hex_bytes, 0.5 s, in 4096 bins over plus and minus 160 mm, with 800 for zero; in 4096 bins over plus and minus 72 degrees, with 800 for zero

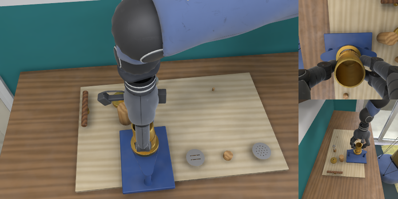R -21 596 342, 1 100 0, -2 0 100, 42, tips 0 -33 176, 15 32 178, -15 32 177. Camera 1551, -1 81 59, 100 1 0

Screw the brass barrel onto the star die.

8107FD8098067FBA5DD1A800800800800800800800800800
